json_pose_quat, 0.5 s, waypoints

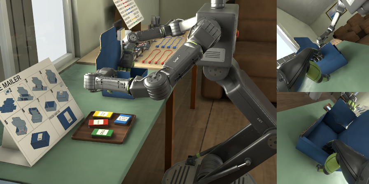R 482 -100 19, 0 -4 -100, -3 100 -4, 51, tips 15 14 124, 21 80 125, 4 79 125, -12 79 122, -28 82 109. L 459 215 102, 1 -63 -78, -1 78 -63, 61, tips 15 -9 124, 21 -85 125, 4 -85 125, -12 -85 121, -28 -87 109. Base. Camera -142 1770 727, 27 -89 -37, -96 -29 -1
{"right": {"position": [0.482, -0.100, 0.019], "rotation": [0.002, -0.015, 1.000, -0.018], "gripper": 0.051, "thumb": [0.015, 0.014, 0.124], "index": [0.021, 0.080, 0.125], "middle": [0.004, 0.079, 0.125], "ring": [-0.012, 0.079, 0.122], "little": [-0.028, 0.082, 0.109]}, "left": {"position": [0.459, 0.215, 0.102], "rotation": [0.005, -0.006, 0.943, -0.334], "gripper": 0.061, "thumb": [0.015, -0.009, 0.124], "index": [0.021, -0.085, 0.125], "middle": [0.004, -0.085, 0.125], "ring": [-0.012, -0.085, 0.121], "little": [-0.028, -0.087, 0.109]}, "base": [0.000, 0.000, 0.000]}

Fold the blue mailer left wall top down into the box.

{"right": {"position": [0.480, -0.103, 0.003], "rotation": [0.000, -0.015, 0.999, -0.037], "gripper": 0.056, "index": [0.022, 0.090, 0.126], "middle": [0.003, 0.081, 0.126], "ring": [-0.012, 0.079, 0.121], "little": [-0.027, 0.081, 0.109]}, "left": {"position": [0.461, 0.141, 0.107], "rotation": [0.002, -0.006, 0.930, -0.367], "middle": [0.003, -0.085, 0.125], "little": [-0.027, -0.087, 0.109]}}
